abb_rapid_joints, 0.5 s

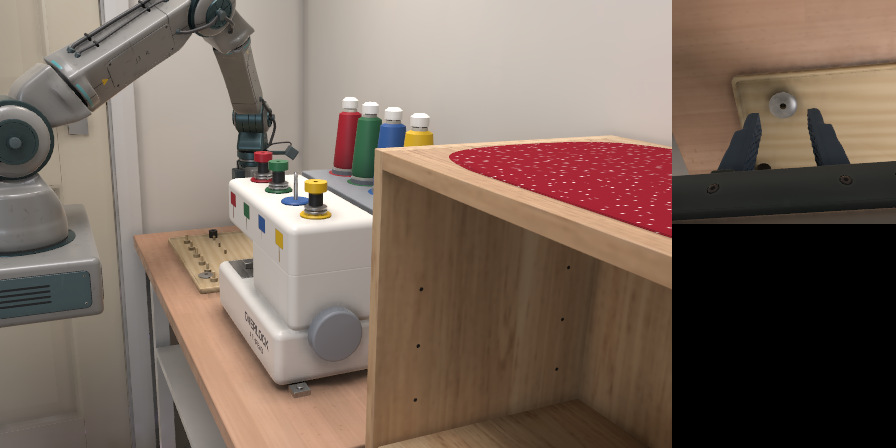R joints -12 53 32 93 -37 45 60, 525 307 754, 0 0 -100, 1 -100 0, 41. Torso joints 450. Camera 114 -1116 1160, 38 88 -27, 92 -39 2
MoveAbsJ [-11.5,53.0,32.3,93.2,-37.2,45.1,60.0], vmax, fine, tool0;
g_MoveTo 41.2;
Set_torso [449.7];

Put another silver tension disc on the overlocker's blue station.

MoveAbsJ [-11.9,53.8,31.7,92.9,-37.5,44.2,60.4], vmax, fine, tool0;
